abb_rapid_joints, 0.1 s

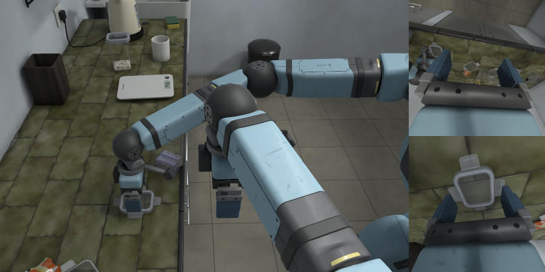R joints 83 15 -94 48 89 -81 33, 799 -179 841, 0 0 -100, 0 100 0, 89. L joints 105 21 -89 91 -76 96 -109, 584 51 1112, 0 0 -100, 0 100 0, 94. Torso joints 216. Camera 637 491 1600, -3 -77 -64, -100 3 1
T_ROB_R: MoveAbsJ [82.6,15.4,-93.9,48.0,88.8,-80.7,33.1], vmax, fine, tool0;
T_ROB_R: g_MoveTo 89.0;
T_ROB_L: MoveAbsJ [105.0,21.4,-88.7,91.2,-75.8,96.4,-109.2], vmax, fine, tool0;
T_ROB_L: g_MoveTo 94.0;
Set_torso [215.9];

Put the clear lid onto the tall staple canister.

T_ROB_R: MoveAbsJ [81.7,15.3,-94.5,47.5,88.8,-79.6,32.7], vmax, fine, tool0;
T_ROB_L: MoveAbsJ [104.9,21.4,-88.7,91.3,-75.9,96.3,-109.2], vmax, fine, tool0;
Set_torso [217.1];
